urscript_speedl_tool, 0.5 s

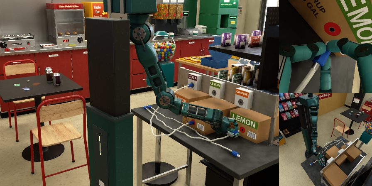R 529 685 1470, 82 45 36, 55 -45 -70, 12, tips 0 -8 147, 10 6 149, -21 12 153. Base. Camera 739, 0 31 95, 100 0 0

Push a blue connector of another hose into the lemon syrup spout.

speedl(in_tool([0.017, 0.004, 0.030, 0.17, -0.14, -0.04]), a=5)
rq_move(220)
set_thumb([0.000, 0.000, 0.000])
set_index([0.000, 0.000, 0.000])
set_middle([0.000, 0.000, 0.000])
set_base([0.000, 0.000, 0.000])
